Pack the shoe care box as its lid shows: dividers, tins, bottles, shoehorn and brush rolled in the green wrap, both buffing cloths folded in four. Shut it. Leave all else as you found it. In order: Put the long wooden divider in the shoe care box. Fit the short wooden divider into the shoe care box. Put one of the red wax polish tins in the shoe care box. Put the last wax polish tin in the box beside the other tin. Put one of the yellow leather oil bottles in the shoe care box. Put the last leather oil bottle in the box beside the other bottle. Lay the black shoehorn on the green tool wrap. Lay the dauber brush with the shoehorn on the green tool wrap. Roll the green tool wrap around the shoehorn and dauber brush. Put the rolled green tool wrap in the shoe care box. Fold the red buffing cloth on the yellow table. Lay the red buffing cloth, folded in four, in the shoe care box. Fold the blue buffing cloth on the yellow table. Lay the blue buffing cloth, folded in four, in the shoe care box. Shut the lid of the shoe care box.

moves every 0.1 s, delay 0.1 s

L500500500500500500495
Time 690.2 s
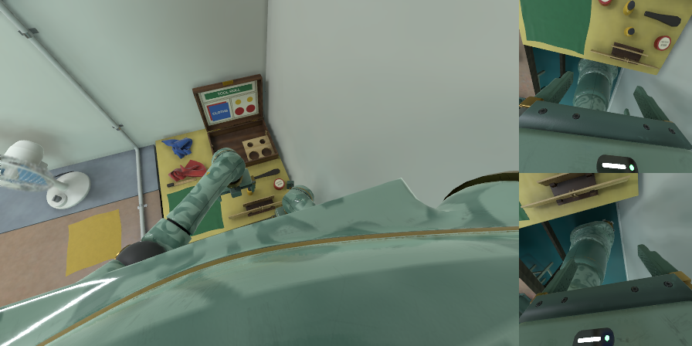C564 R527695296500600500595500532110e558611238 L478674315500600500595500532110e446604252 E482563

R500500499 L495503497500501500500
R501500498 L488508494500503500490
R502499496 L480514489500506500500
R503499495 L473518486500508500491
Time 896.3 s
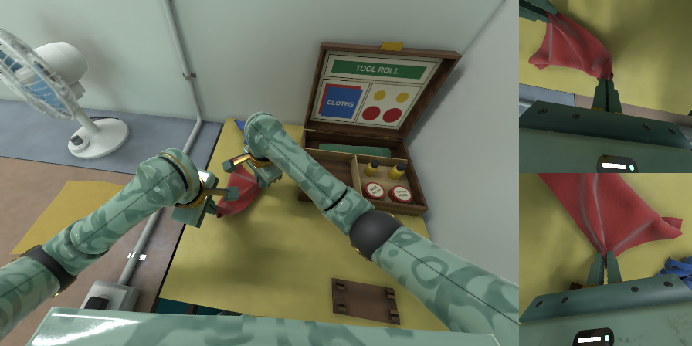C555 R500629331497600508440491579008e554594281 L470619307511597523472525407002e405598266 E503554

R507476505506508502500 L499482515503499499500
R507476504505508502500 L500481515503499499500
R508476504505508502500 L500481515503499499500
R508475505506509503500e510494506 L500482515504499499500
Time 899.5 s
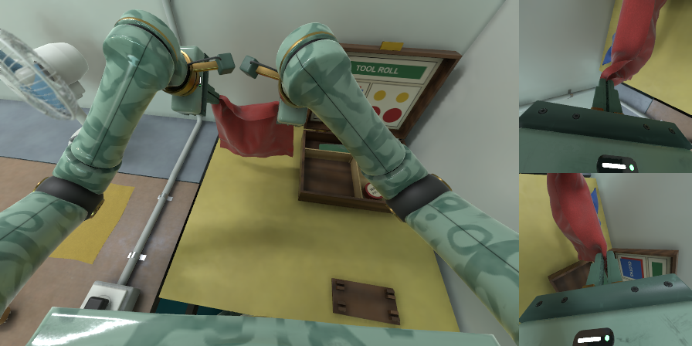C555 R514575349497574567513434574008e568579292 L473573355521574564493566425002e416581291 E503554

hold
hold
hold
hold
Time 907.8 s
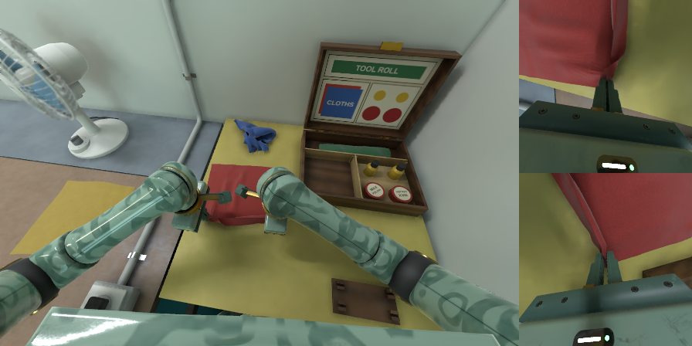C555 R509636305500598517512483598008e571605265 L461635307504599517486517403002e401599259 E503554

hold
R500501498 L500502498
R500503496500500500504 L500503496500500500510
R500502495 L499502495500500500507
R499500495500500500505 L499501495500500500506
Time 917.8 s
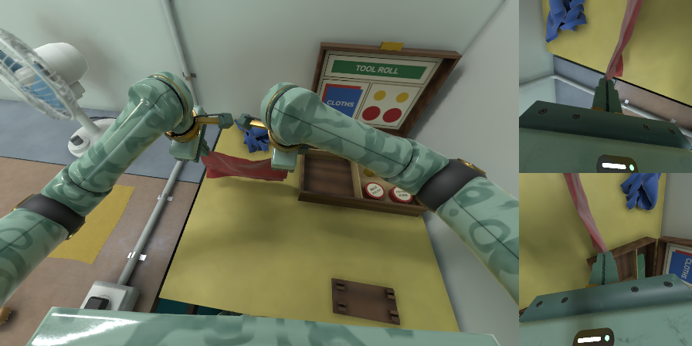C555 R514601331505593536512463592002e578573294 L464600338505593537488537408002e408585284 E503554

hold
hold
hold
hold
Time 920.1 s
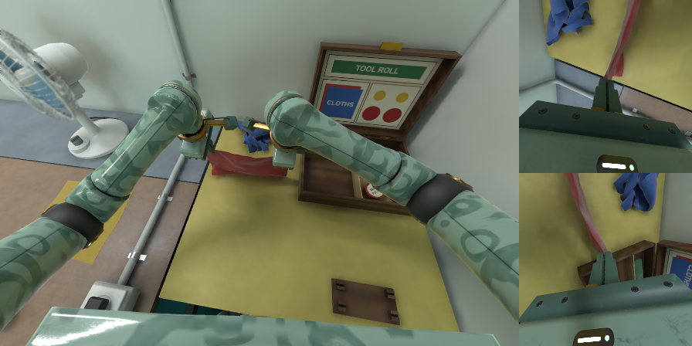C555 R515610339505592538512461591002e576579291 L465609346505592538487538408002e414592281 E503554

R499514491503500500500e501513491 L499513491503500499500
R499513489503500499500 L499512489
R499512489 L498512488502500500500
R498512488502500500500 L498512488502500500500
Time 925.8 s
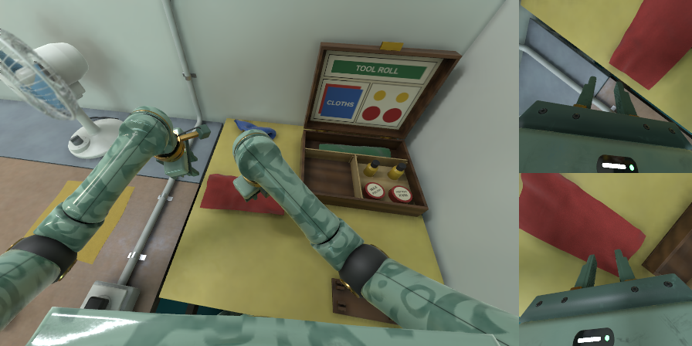C555 R499624321503598521579485560034e547603268 L452618340510594533523530407034e405596270 E503554

R493501504497516502500e490494506 L506499518498492498500
R493502503497515502500e496492510 L507499517498492498500
R493502503496515503500e500492512 L507499517498491498500
R493502503496516503500e500491513 L507499518498491498500
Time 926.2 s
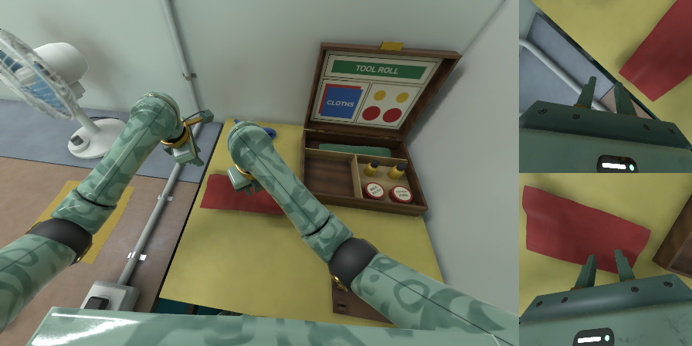C555 R496625323504599515591490540034e543600270 L454618348510595530535525410034e410594276 E503554

R493502503496516503500e500491513 L507500518498492498500
R492502503497516502500e501490512 L507500518498492498500
R492502503497516502500e501490512 L508499518498491498500
R492502503496516503500e502489512 L508499518498491499500
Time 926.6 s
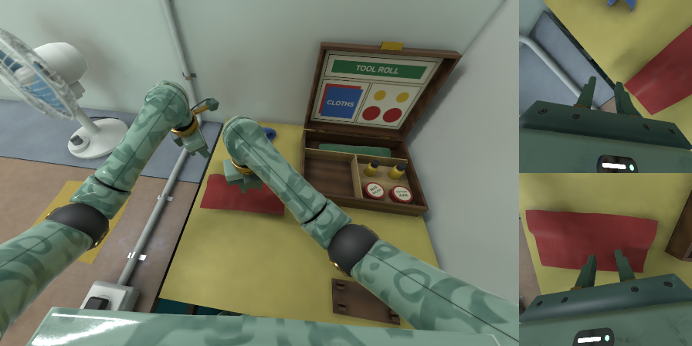C555 R493626324503600508598495518034e543596275 L457618356509596528547520414034e417592282 E503554

R492502503496515503500e502489512 L507499517498492499500
R493501504497515503500e502490512 L506499517498492498500
R494501503497512502500e502492509 L505499513499493498500
R496501502498508502500e502494506 L504499509500495499500
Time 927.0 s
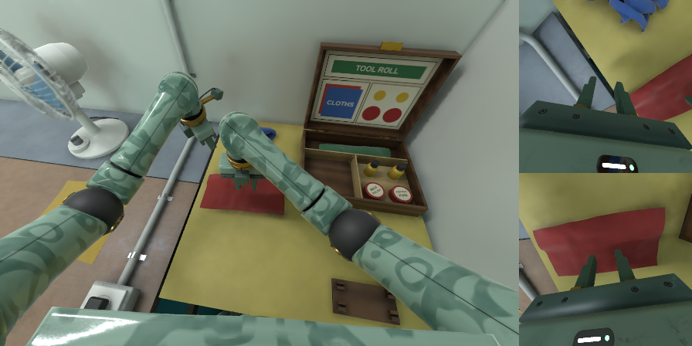C555 R489628326501600502600499495034e543591281 L460618363508597525558516420034e424588288 E503554

R498500500499504501500e502497503 L502499504
hold
L500500500500500500500
hold
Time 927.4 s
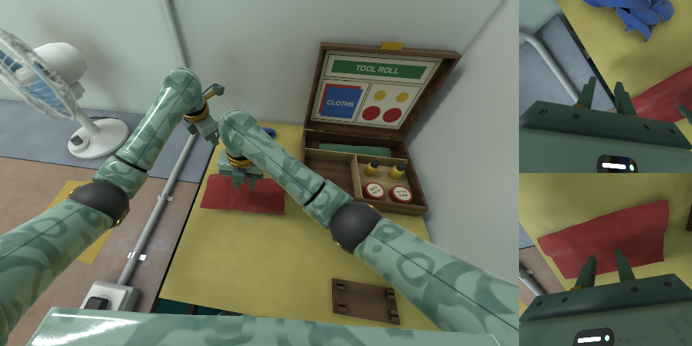C555 R488628326500600500599500487034e543589283 L461618366508597525561515422034e426587290 E503554

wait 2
L500499499
R500504499500500500503
R499512499500499500500
R499518498500498500503
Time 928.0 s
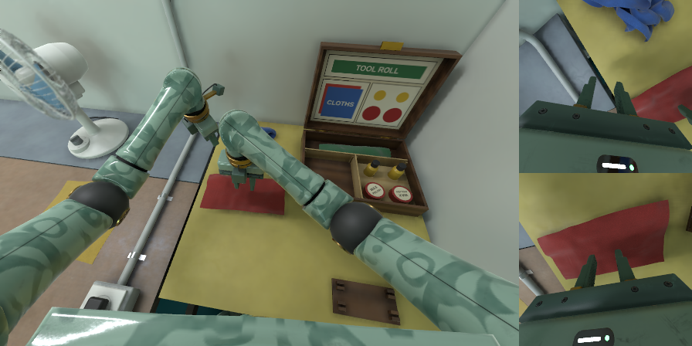C555 R488628326500600500599500487037e544590282 L461618366508597525561515422034e426587290 E503554

R499520498501498500500
R500516498501498500500
R500508499
hold
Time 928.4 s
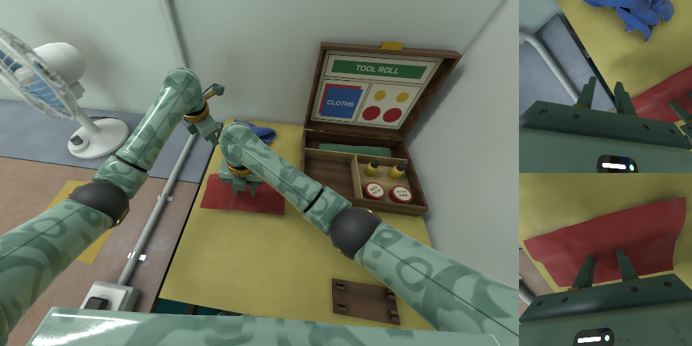C555 R488636326500600500599500490040e544591281 L461618366508597525561515422034e426587290 E503554

hold
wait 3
R501499499
hold
R500499499
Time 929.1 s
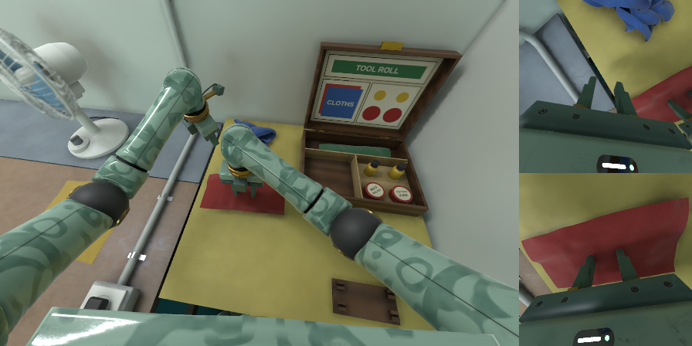C555 R488637326500600501600500490040e544592280 L461618366508597525561515422034e426587290 E503554

hold
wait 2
R500501500
R500502500
R500503500
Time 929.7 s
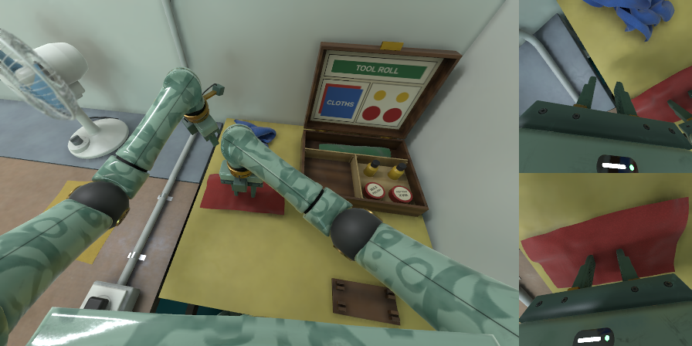C555 R488637326500600501600500490040e544592280 L461618366508597525561515422034e426587290 E503554

R500503499
R500503499
R500504499500500500492
hold
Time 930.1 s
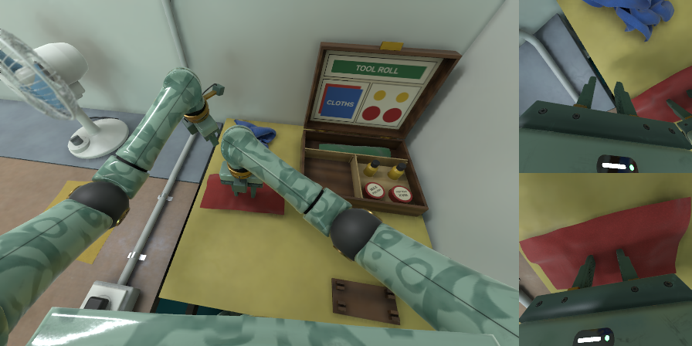C555 R488638326500600501600500490035e544592281 L461618366508597525561515422034e426587290 E503554

R501503499
hold
R501503499500500500495
hold
R500503500500500500493
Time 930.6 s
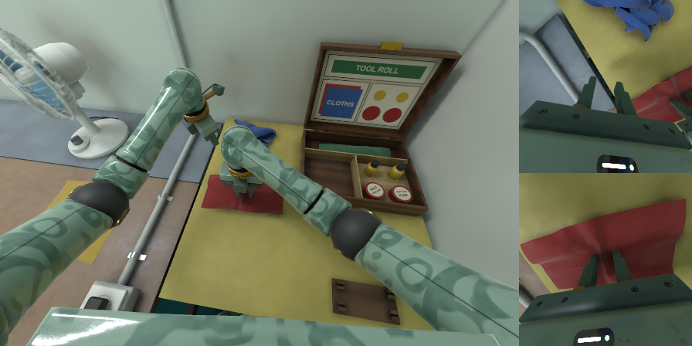C555 R488638326500600501600500490027e544592281 L461618366508597525561515422034e426587290 E503554

hold
R500502499500500500495
hold
R501503499500500500494
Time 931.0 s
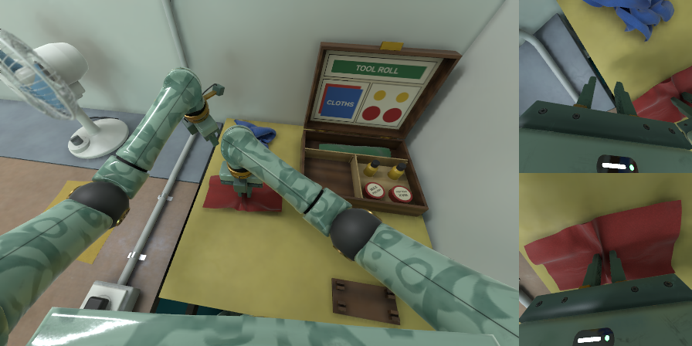C555 R488638326500600501600500490016e544592280 L461618366508597525561515422034e426587290 E503554

hold
R501503500500500500496
hold
hold
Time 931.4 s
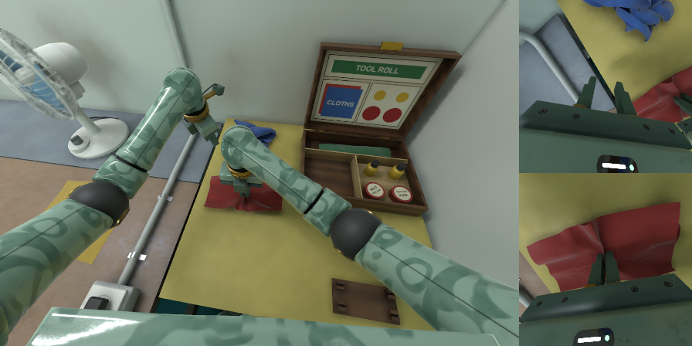C555 R488638326500600501600500490005e544592281 L461618366508597525561515422034e426587290 E503554

hold
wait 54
R501496500
R501491500
R500485501501500500495
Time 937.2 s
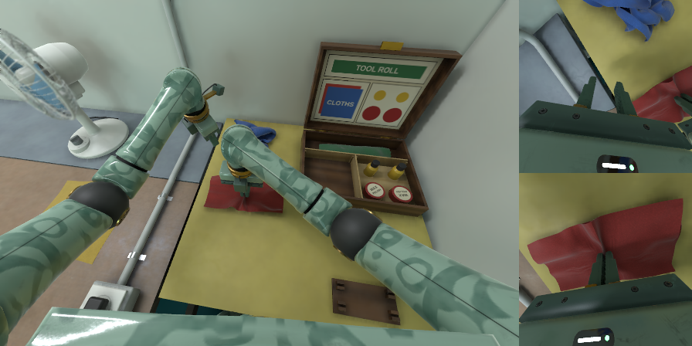C555 R488637326500600501600500490003e544592280 L461618366508597525561515422034e426587290 E503554

R500481500502499500500
R500479500
R501479501501499499500e503492508
R500479501501499499500e507488513
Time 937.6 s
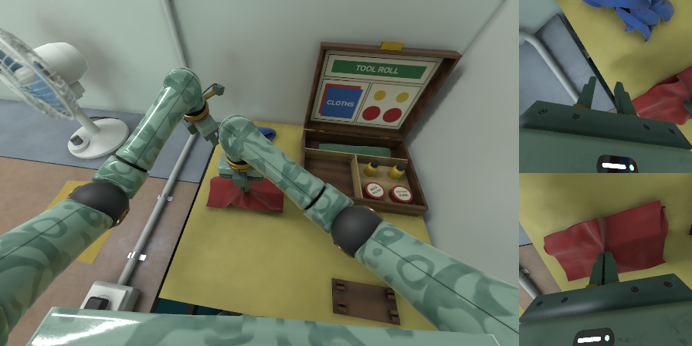C555 R488629326500600503600500491002e544591281 L461618366508597525561515422034e426587290 E503554

R500479501502499499500e510485515
R500479501e510484515
R501479501501499500500e507485513
R501479501501499500500e507484513
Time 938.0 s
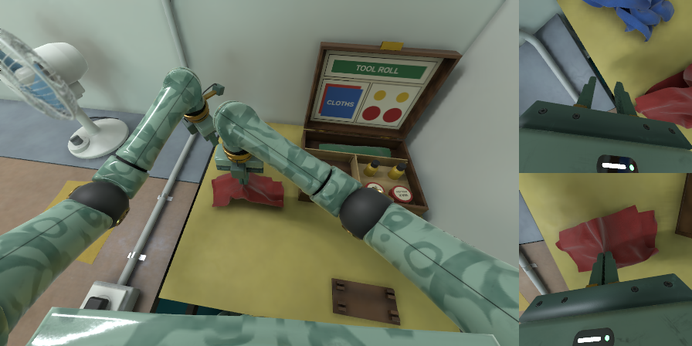C555 R488620327501600505600499492002e547585287 L461618366508597525561515422034e426587290 E503554

R501479502501499500500e509482514
R503480504503494499500e508484512
R505480505504489499500
R506481506505486499500e510488508
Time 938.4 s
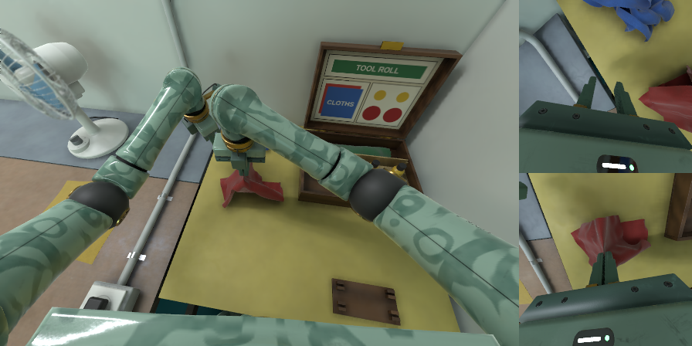C555 R489611328501600509600499499002e551578293 L461618366508597525561515422034e426587290 E503554

R507481507505486499500e512486509
R507481508505486498500e510487507
R507482508505486498500
R505485506504489499500
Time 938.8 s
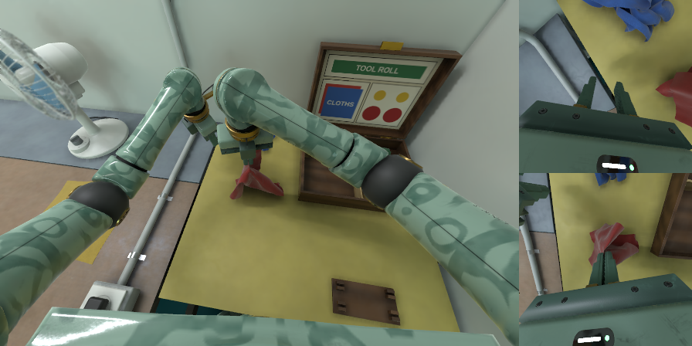C555 R492604332500599517598496520002e555573296 L461618366508597525561515422034e426587290 E503554

R504490504503492499500
R502495502
hold
R500499500
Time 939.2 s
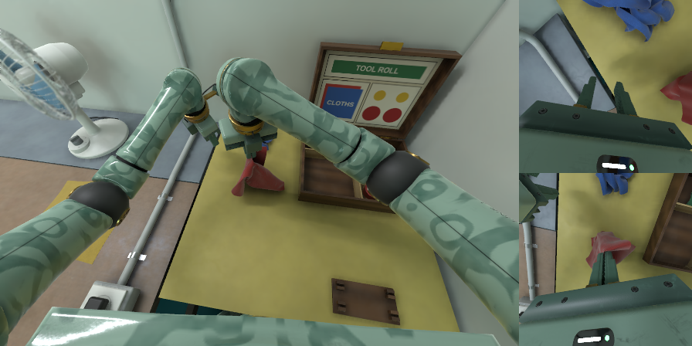C555 R493600333499598520596495529002e557571297 L461618366508597525561515422034e426587290 E503554

hold
hold
hold
hold
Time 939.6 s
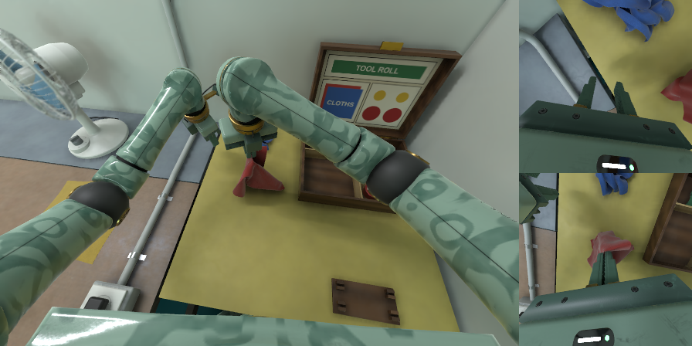C555 R493600333500598520596495529002e557571297 L461618366508597525561515422034e426587290 E503554

hold
hold
hold
hold
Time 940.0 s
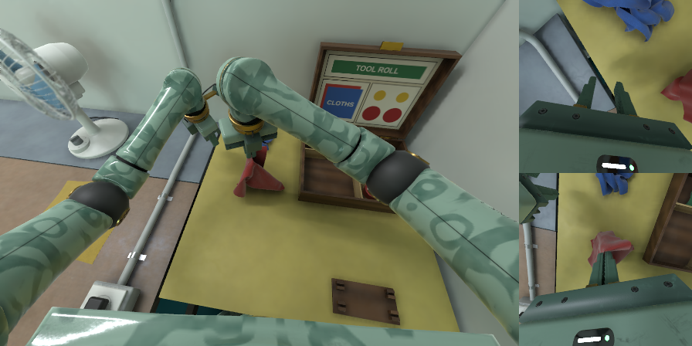C555 R493600333500598520596495529002e557571297 L461618366508597525561515422034e426587290 E503554

hold
hold
hold
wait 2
R499502495 L500499497500503500500
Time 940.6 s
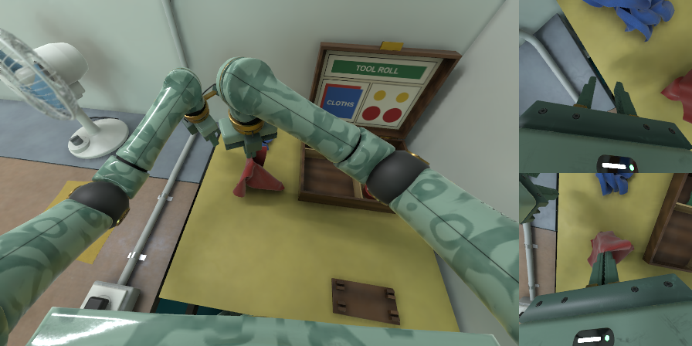C555 R493600333500598520596495529002e557571297 L461618366508597525561515422034e426587290 E503554

R499505489e505499501 L500499493500505501500
R499508484499501500500e508496503 L500499490500507502500
R498509481498501500500 L500499489499509502500
R498510480497502500500 L500499488499510502500
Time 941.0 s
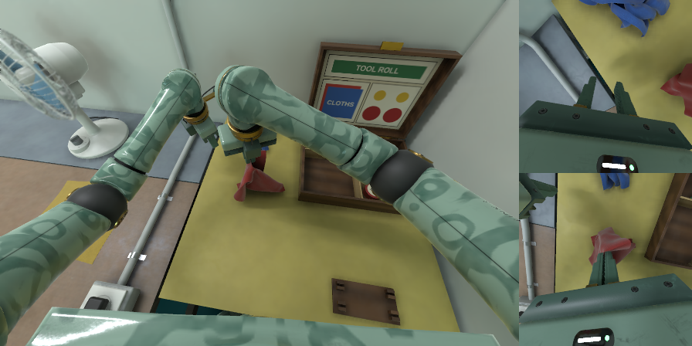C555 R493602329500598520596494528002e559571298 L461617364508597524556516419034e424588289 E503554

R498510480497502499500 L499499488499510502500
R498510480 L500499488499510502500
R498510481498501500500 L500499488499510502500
R498511481497502500500 L500499489499509502500
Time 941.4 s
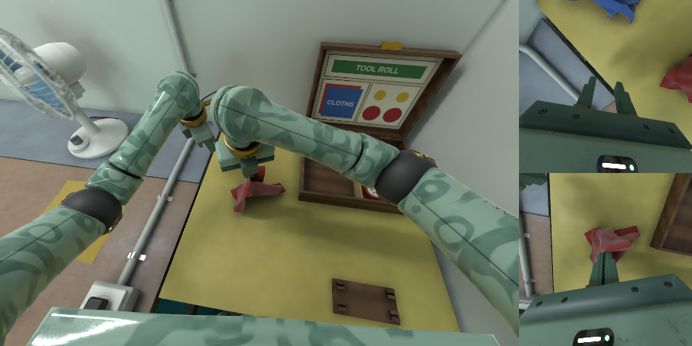C555 R492606321501599517596494526002e560571297 L461617359509597522543516411034e422589287 E503554

R498512481497502500500e500509495 L500499489500509502500
R498513482498502500500 L500499489500509501500
R499513482498502500500 L499499489499508501500
R499514483497502500500 L500499490499507501500
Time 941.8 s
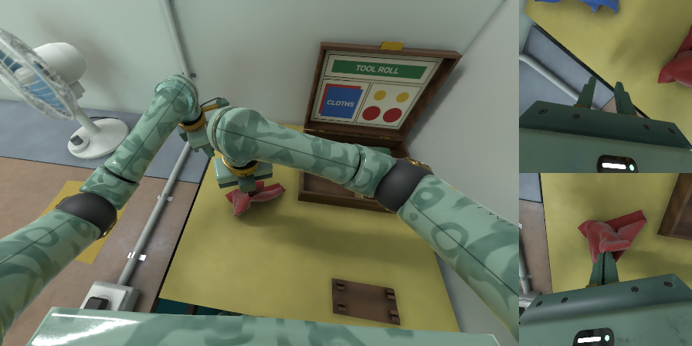C555 R491612313501599513597495523002e560575295 L461617354509597521530517406034e419590286 E503554

R499514483497502501500 L500500491499507502500
R499514483498502501500 L500499491499508502500
R499515483498502501500 L499499491499508501500
R498514483498502501500e499513491 L499499490500507501500
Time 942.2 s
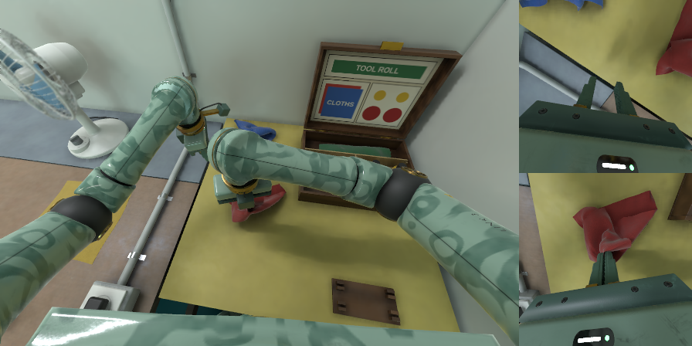C555 R491618306501600510598497520002e561579293 L461617350509598518519517403034e417590285 E503554

R498514483498502500500e499513491 L500500491500507502500
R498514482497502500500 L500499491499507502500
R498513482496502501500 L500499491499507501500
R498513482496503501500 L499499491500507501500
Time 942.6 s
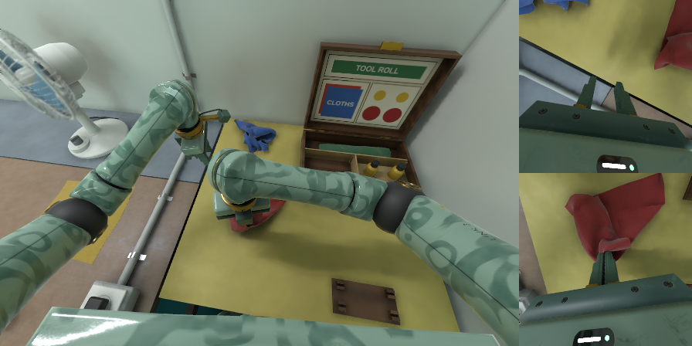C555 R490624299501600506598498517002e561584290 L461617346508598517508516402034e416590283 E503554

R499512482497503501500 L500499491500507501500
R499509485497502501500 L500499493499506501500
R499506490 L500499495499504501500
L500500498500502501500
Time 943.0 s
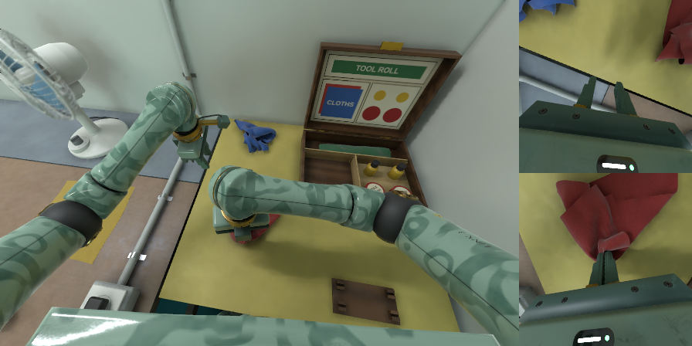C555 R490629292500600501599500514002e561587287 L461616343509598516498516401034e414590282 E503554

R500501498 L500500499
hold
hold
hold
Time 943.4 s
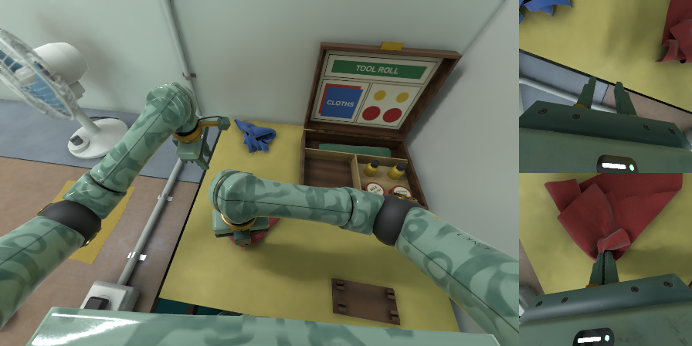C555 R490630291499600501599500514002e561588286 L461617343508598516496516401034e413590282 E503554

hold
R500500500500500500528
hold
hold
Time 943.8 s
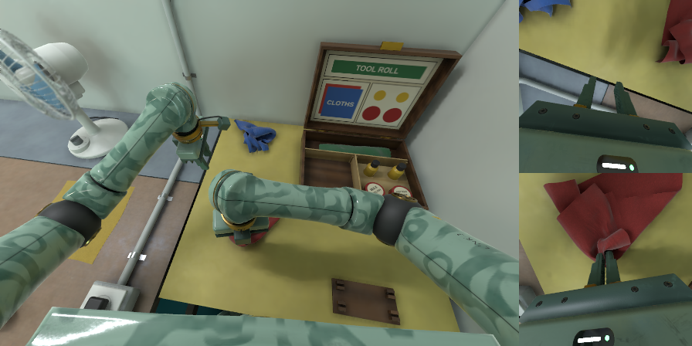C555 R490630291499600501599500514020e561588286 L461617343508598516496516401034e413590282 E503554

hold
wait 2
R500489501501499499500
R501479502502497499504e498487511
R503472504503494499500e500482514
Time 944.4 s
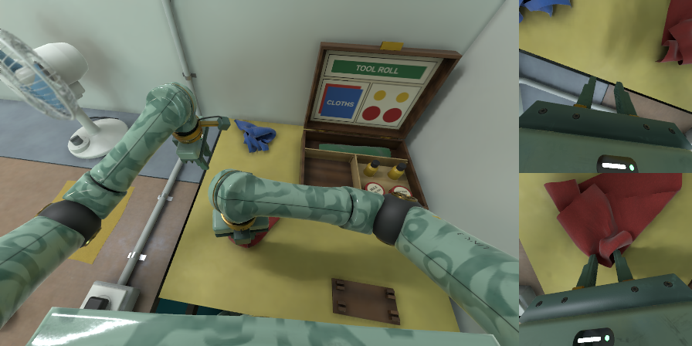C555 R490629291500600501599500514030e561587287 L461617343508598516496516401034e413590282 E503554

R506471507503492499500e503478515
R512475512504488498500e508481512
R518483515503484497500
R523488517503482497500
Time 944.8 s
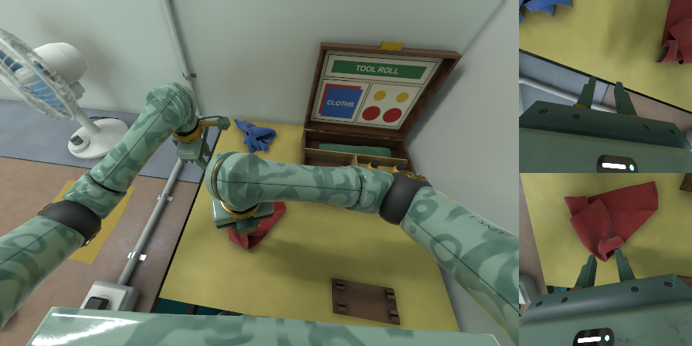C555 R493618294501600506597497526034e563579293 L461617343508598516496516401034e413590282 E503554

R524491518503482498500
R524493518503483498500e524491502
R524494518503483497500e523493500
R524496519503482497500
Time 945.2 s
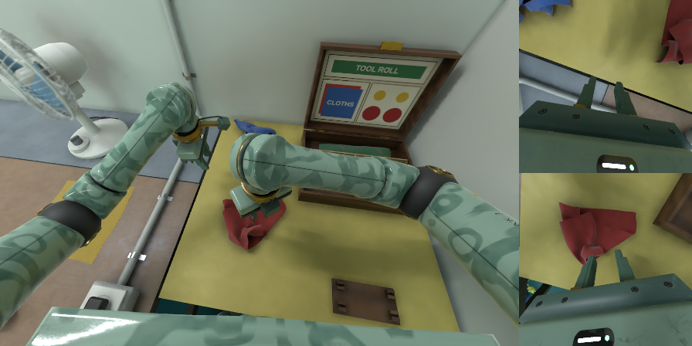C555 R502613302502599511586493550034e572576294 L461617343508598516496516401034e413590282 E503554

R524499519503482497500
R524502519503482498500
R523503518503482498500
R523505518503483497500e514516484
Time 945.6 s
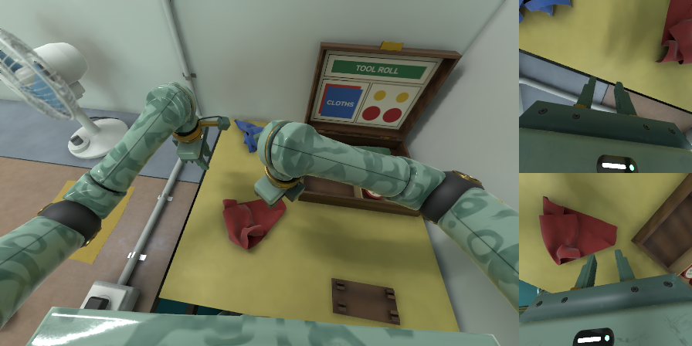C555 R512613311501599516570488571034e580578291 L461617343508598516496516401034e413590282 E503554

R522505518504483497500
R517504515503486498500
R512502510502491499500
R506501505501495499500
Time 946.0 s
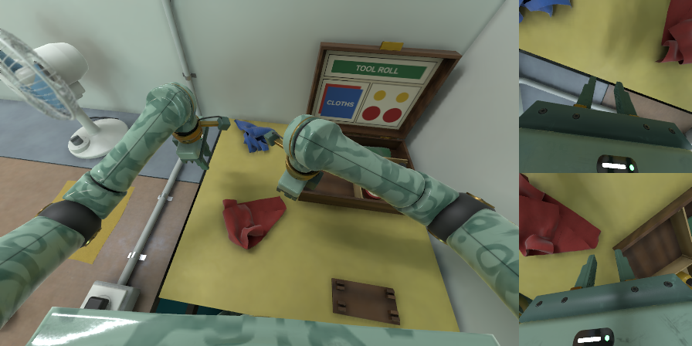C555 R521615318500598520550483585034e586584284 L461617343508598516496516401034e413590282 E503554

hold
hold
hold
R497502499499496500500 L502500495499499500500
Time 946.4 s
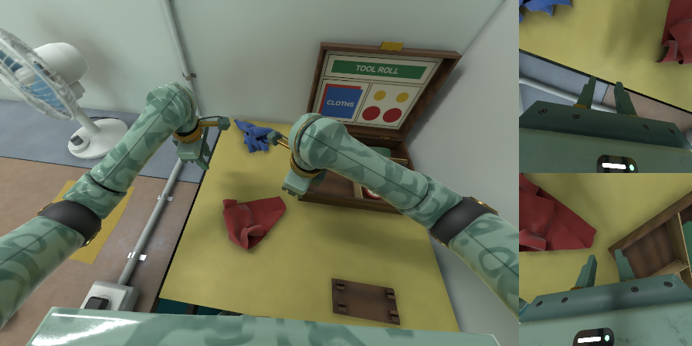C555 R523615319500598520546482587034e587585283 L461617343508598516496516401034e413590282 E503554

R495505499498491500497 L504502491498498500500e501503498
R493507498497487501500 L505503487497497499500e501504497
R491508498496484501500 L507504485496496499500
R490509499496482500500 L507504484496496500500
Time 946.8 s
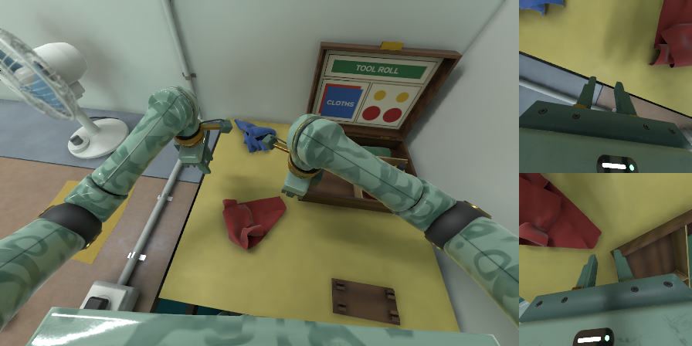C555 R520617319496599517533486593031e585587282 L462618339508599513500513401034e413591281 E503554

R490510499495482500500e488509496 L507504483496496500500
R490509498495483501500 L507504483496497499500
R490509498496483501497 L507504483496496499500
R491510498496483500500 L508505483496496500500
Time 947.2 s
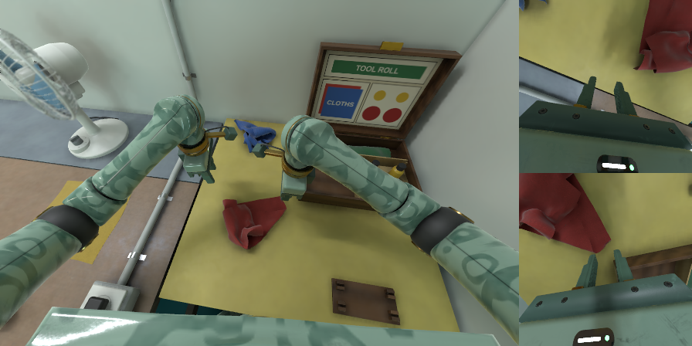C555 R516622319492599508508493599031e580590281 L466620332508599508505507400034e412591281 E503554

R492512499496483500500 L508506484496496500500
R493515499497487500500 L508507486497497500500
R494518499498491500500 L508509487497498500500
R495519499499493500500e490512490 L508510488497498499500
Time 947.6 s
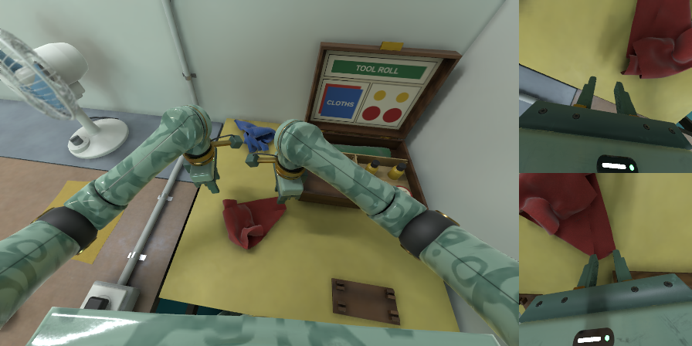C555 R513628318492600501486498599028e576592280 L469623325508600503511502401034e412592280 E503554

R497519500499494500500e491511490 L507510489498498499500
R498516500e494508492 L505507492
R499512500e497506494 L504505495
R500507500 L502503497
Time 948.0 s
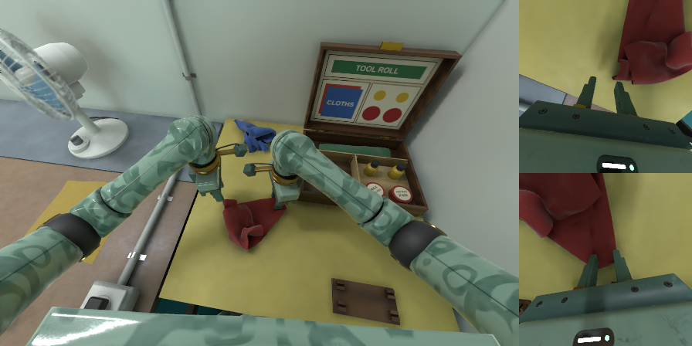C555 R511635318492600498479500598028e572596277 L472627322509600501513500401034e413594278 E503554

R500504500 L501502498
R500502499
hold
hold
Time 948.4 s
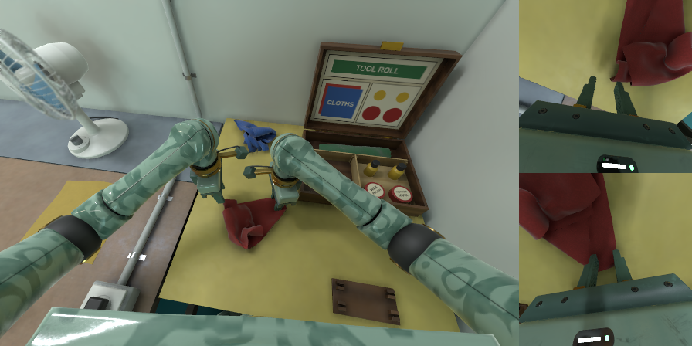C555 R511637318492600499479500598028e572597276 L472627321509600501513500401034e414595277 E503554

hold
R500500500
R500501500
R500502500
R499502500
R499503499
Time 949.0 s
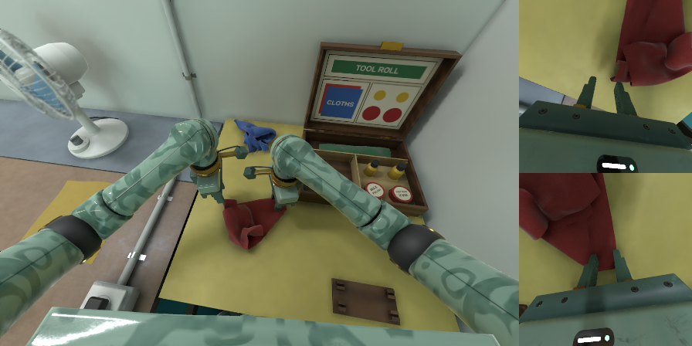C555 R511638318492600499479500598028e572598276 L472627321509600501512500401034e413595277 E503554

hold
R500503499500500500492
R500502499
hold
R500502500
